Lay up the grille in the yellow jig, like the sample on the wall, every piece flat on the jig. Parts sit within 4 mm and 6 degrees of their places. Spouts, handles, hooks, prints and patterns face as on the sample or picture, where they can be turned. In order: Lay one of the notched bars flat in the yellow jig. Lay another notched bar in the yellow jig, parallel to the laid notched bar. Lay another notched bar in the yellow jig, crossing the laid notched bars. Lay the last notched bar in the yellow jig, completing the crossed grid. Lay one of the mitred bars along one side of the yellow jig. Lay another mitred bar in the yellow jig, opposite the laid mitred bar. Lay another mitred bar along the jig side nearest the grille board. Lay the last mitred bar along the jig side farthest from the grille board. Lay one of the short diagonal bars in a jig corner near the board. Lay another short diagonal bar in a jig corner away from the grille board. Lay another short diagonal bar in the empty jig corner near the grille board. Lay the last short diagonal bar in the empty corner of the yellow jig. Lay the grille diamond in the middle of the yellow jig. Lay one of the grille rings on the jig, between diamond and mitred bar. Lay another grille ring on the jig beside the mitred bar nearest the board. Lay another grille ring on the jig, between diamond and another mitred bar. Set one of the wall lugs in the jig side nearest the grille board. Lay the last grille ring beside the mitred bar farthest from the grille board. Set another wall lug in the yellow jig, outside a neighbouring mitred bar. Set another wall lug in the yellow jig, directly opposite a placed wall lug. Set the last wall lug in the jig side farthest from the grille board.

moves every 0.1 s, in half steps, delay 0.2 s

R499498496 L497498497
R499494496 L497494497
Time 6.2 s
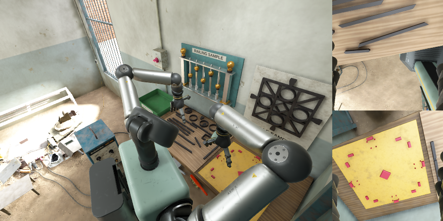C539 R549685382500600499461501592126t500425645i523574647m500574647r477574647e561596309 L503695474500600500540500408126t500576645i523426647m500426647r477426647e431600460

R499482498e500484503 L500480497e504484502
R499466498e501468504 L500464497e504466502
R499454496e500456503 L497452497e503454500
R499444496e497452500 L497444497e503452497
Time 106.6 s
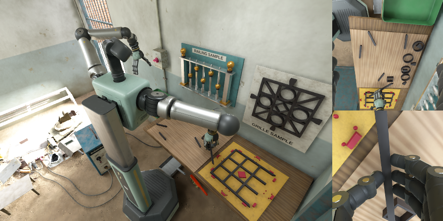C539 R557749439500600499401500512007t500487644i523511646m500512646r477512647e551634380 L438644569518598494574491567126t500576645i523426647m500426647r477426647e352567549

R580496401498532499500
R579496403501530498500
R581498400500530500500
R578498400500530500500
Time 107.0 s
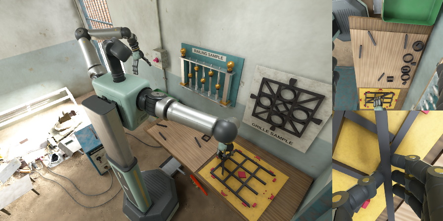C539 R575749418500600498406501535007t500487644i523511646m500512646r477512647e544630369 L438644569518598494574491567126t500576645i523426647m500426647r477426647e352567549

R580496401498532499500i500494498r500492497
R578496400498532499500
R580498401498532499500
R575502405501530498500
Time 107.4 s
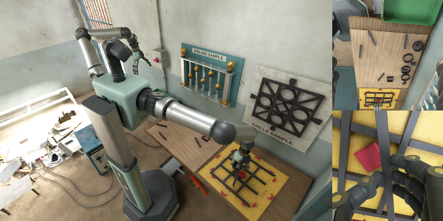C539 R592750396500600499417500555007t500487644i523512646m500512646r477512647e543630367 L438644569517598494574491567126t500576645i523426647m500426647r477426647e352567549

R571506412499528497500
R560510422498524499500
R546512441498518499500e530540558
R531514458498512499500e520538550
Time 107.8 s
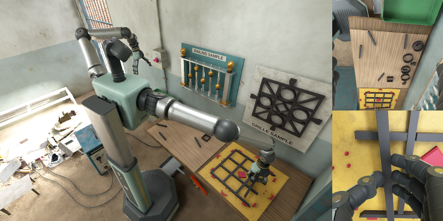C539 R609751375499600499431500573007t500487644i523512646m500512646r477511647e548634373 L438644569518598494574491567126t500576645i523426647m500426647r477426647e352567549

R515516479e514534535
R501518491498502499500e509524520
R497510498e504512509
Re502506504
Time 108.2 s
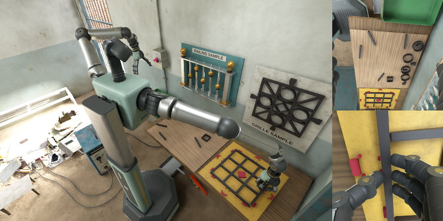C539 R617755366499600499438501579007t500487645i523512646m500512646r477511647e552642384 L438645569517598494574491567126t500576645i523426647m500426647r477426647e352567549

hold
hold
hold
hold
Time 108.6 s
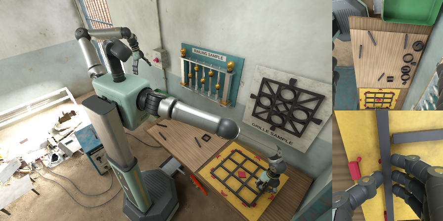C539 R617757366500600498439501579007t500487645i523512646m500512646r477511647e552644385 L438644569517598494574491567126t500576645i523426647m500426647r477426647e352567549

R494494501
R493494503
R494494501
hold
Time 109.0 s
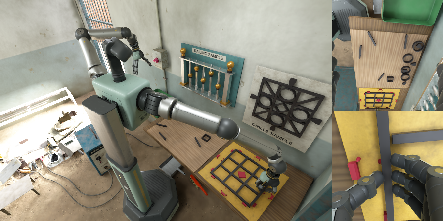C539 R617757366499600498439501579007t500487645i523512646m500512646r477511647e552643384 L438644569517598494574491567126t500576645i523426647m500426647r477426647e352567549

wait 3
R497498501503498499500
R497500501
R497504498
R496504500
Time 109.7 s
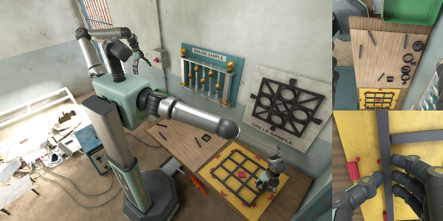C539 R617757367500600499438501579007t500487645i523512646m500512646r477511647e552643384 L438644569517598494574491567126t500576645i523426647m500426647r477426647e352567549

R496504502
R496502502
R497504501
R496504500
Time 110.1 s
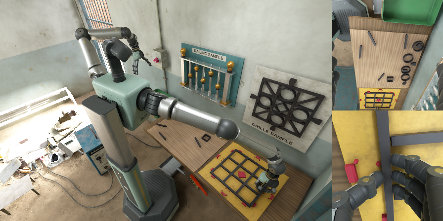C539 R616759367500600499438500578007t500487645i523512646m500512646r477511647e552644384 L438644569517598494574491567126t500576645i523426647m500426647r477426647e352567549

R497506501
hold
hold
R496498500
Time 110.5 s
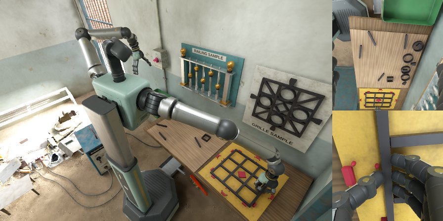C539 R616760367500600499438500578007t500487645i523512646m500512646r477511647e552646385 L438644569517598494574491567126t500576645i523426647m500426647r477426647e352567549

hold
Rt500512495m500494498r500492496
Rt500506498i500497499m500497499r500496498
Rt500501500i500499500m500499500r500500501
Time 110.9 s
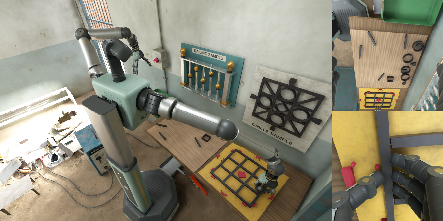C539 R616761367500600499438500578007t500487644i523512646m500512646r477511647e552646385 L438644569518598494574491567126t500576645i523426647m500426647r477426647e352567549

R497494501t500499500i500501500m500501500r500501500
R498488499
R498478499t500499499i500501499m500501499r500501499
R497468498i500501500m500501500r500501500
